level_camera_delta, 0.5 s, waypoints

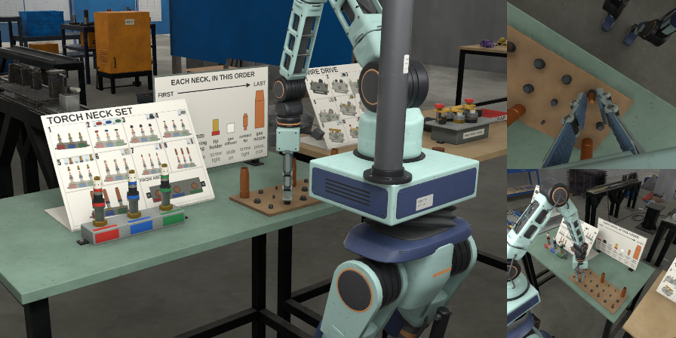R 93 541 1664, 0 100 0, -10 0 -100, 22. Base. Camera 586, 0 28 96, 100 0 0

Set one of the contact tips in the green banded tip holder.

R500500500500500500479 B500500500
